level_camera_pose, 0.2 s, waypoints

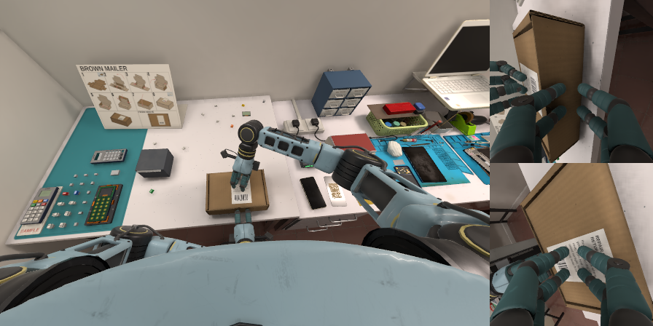R -20 588 238, -18 87 -47, 30 50 81, 11, tips 18 -10 131, 19 16 133, -19 17 132, -19 -10 131. L -7 643 135, -6 62 78, 5 79 -61, 15, tips 19 16 131, 19 -15 131, -19 -15 131, -19 16 131. Base. Camera 1486, 0 87 50, 100 0 0
R495647309482587453530550581011t500500500i500500500m500500500r500500500 L498661284494562578505579439015t500500500i500500500m500500500r500500500 B500500500

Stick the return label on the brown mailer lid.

R496650302483587453530550581033t500500499i500522504m500513503r500501500 L498661284494562578505579438016i500499500m500499500
